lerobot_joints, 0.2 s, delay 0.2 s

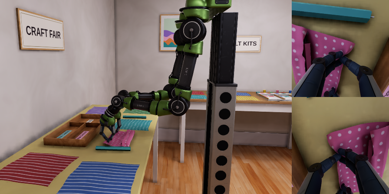R joints -29 8 86 -22 -61 -143, 530 -10 828, -1 0 -100, -100 5 1, 0, tips 0 -7 145, 12 2 147, -12 2 147. L joints -14 3 92 -12 -57 -162, 540 123 826, -1 0 -100, 100 2 -1, 0, tips 0 7 145, 12 -2 147, -12 -2 147. Torso joints 689. Base. Camera 232 1443 1326, 7 -98 -18, -100 -7 1
{"right_j1.pos": -29.3, "right_j2.pos": 8.1, "right_j3.pos": 86.3, "right_j4.pos": -22.5, "right_j5.pos": -61.3, "right_j6.pos": -142.8, "right_grip.pos": 0, "right_thumb_x.pos": 0.0, "right_thumb_y.pos": -6.5, "right_thumb_z.pos": 144.8, "right_index_x.pos": 11.5, "right_index_y.pos": 2.0, "right_index_z.pos": 146.5, "right_middle_x.pos": -11.5, "right_middle_y.pos": 2.4, "right_middle_z.pos": 146.8, "left_j1.pos": -14.4, "left_j2.pos": 3.0, "left_j3.pos": 92.2, "left_j4.pos": -11.7, "left_j5.pos": -57.5, "left_j6.pos": -161.6, "left_grip.pos": 0, "left_thumb_x.pos": 0.0, "left_thumb_y.pos": 6.7, "left_thumb_z.pos": 145.1, "left_index_x.pos": 11.5, "left_index_y.pos": -2.0, "left_index_z.pos": 146.7, "left_middle_x.pos": -11.5, "left_middle_y.pos": -2.0, "left_middle_z.pos": 146.9, "t1.pos": 688.7, "forward.pos": 0.0, "left.pos": 0.0, "turn_left.pos": 0.0}

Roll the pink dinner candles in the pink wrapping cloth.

{"right_j1.pos": -31.9, "right_j2.pos": 2.6, "right_j3.pos": 97.0, "right_j4.pos": -27.2, "right_j5.pos": -61.8, "right_j6.pos": -140.3, "right_grip.pos": 0, "right_thumb_x.pos": 0.0, "right_thumb_y.pos": 21.8, "right_thumb_z.pos": 125.9, "right_index_x.pos": 11.5, "right_index_y.pos": -21.6, "right_index_z.pos": 132.2, "right_middle_x.pos": -11.5, "right_middle_y.pos": -22.2, "right_middle_z.pos": 132.3, "left_j1.pos": -16.0, "left_j2.pos": -3.4, "left_j3.pos": 103.6, "left_j4.pos": -14.8, "left_j5.pos": -56.0, "left_j6.pos": -159.6, "left_grip.pos": 0, "left_thumb_x.pos": 0.0, "left_thumb_y.pos": -22.4, "left_thumb_z.pos": 126.7, "left_index_x.pos": 11.5, "left_index_y.pos": 21.8, "left_index_z.pos": 133.0, "left_middle_x.pos": -11.5, "left_middle_y.pos": 22.8, "left_middle_z.pos": 132.2, "t1.pos": 688.9, "forward.pos": -0.1, "left.pos": 0.0, "turn_left.pos": 0.0}
